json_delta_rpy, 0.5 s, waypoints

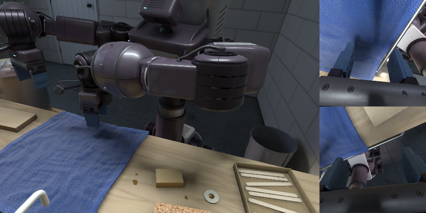R 570 -243 1104, 0 0 -100, 0 -100 0, 94. L 511 -16 1022, 0 -1 -100, -90 -43 0, 60. Camera 846 412 1376, -74 -44 -51, -54 84 6

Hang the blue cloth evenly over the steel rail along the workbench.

{"right": {"position": {"x": 0.0, "y": 0.2, "z": 0.0}}, "left": {"position": {"x": 5.7, "y": -22.8, "z": -23.6}, "rotation": {"roll": -0.1, "pitch": -0.3, "yaw": -10.5}}}
